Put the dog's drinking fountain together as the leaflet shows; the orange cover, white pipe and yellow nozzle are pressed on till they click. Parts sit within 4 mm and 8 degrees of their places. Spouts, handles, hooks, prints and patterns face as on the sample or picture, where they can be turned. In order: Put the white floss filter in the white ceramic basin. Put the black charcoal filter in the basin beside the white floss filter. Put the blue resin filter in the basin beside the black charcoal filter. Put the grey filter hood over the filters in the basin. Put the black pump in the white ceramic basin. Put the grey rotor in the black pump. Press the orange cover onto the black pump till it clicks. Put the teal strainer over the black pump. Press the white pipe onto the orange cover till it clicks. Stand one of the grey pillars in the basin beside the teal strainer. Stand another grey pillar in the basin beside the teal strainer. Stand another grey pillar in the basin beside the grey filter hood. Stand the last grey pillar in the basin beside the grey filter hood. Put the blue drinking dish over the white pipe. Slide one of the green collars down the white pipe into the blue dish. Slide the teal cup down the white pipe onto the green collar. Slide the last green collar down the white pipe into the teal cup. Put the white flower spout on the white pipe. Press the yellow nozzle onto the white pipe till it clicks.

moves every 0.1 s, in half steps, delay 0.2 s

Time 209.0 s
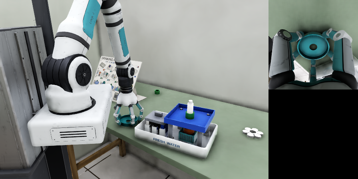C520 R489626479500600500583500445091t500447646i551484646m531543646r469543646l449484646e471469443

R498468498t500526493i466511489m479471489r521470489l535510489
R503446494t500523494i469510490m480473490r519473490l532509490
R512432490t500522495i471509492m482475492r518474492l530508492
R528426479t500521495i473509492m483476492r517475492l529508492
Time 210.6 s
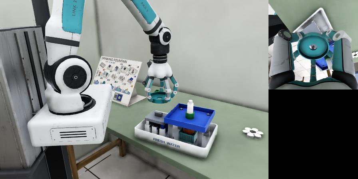C520 R530582451499600501583501445090t500447646i550484646m531543646r469543646l449484646e465455407

R579448443
R572470450
R561506458
R540532471
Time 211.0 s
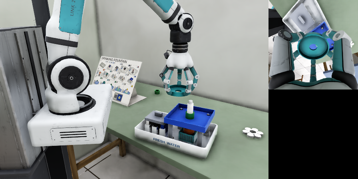C520 R545572441500600501583501445090t500447646i550484646m531543646r469543646l449484646e467455405

R517538487
R501526496
R496512497
hold
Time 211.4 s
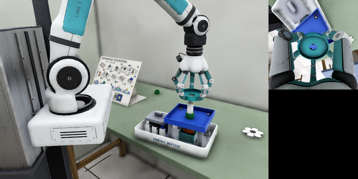C520 R555577435499600501583501445090t500447646i550484646m531543646r469543646l449484646e475457406

hold
hold
R498512500
R496524499
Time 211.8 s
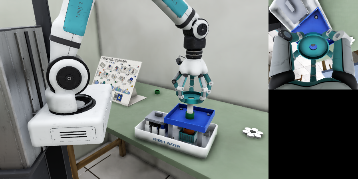C520 R555579435500600500583500445090t500447646i550484646m531543646r469543646l449484646e476457407

R496528499
R496524499
R498532498
R498540498
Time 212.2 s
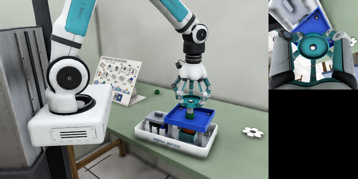C520 R555584435500600500583500445090t500447646i550484646m531543646r469543646l449484646e479459408

R498540498
R498532498
R496518497
hold
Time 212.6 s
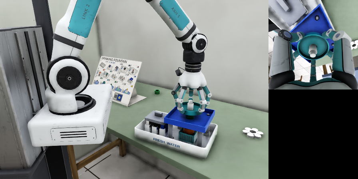C520 R555593435500600500583501445090t500447646i550484646m531543646r469543646l449484646e484461409

hold
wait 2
Rt500495500i498500500m498497500r502497500l504500500
Rt500474498i516495500m510513500r490513500l484495500
hold
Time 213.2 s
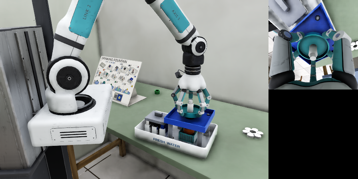C520 R554593435500600501583500445090t500447646i550484646m531543646r469543646l449484646e484461410

Rt500475496i516496499m509514499r491514499l484496499
Rt500491500i514496499m508512499r492512499l486496499
Rt500499502i509497500m505507500r495507500l491497500
Rt500505503i505498500l495498500
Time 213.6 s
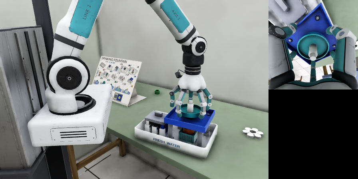C520 R554593435500600500583500445129t500420644i565479646m540555646r460556646l434479646e484461410

Rl499499500
Rt500504500l501500500
Rt500502500
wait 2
R498476500t500503500i496501500m497496500r503497500l504501500
R502454502t500507500i493502500m495493500r505494500l507502500
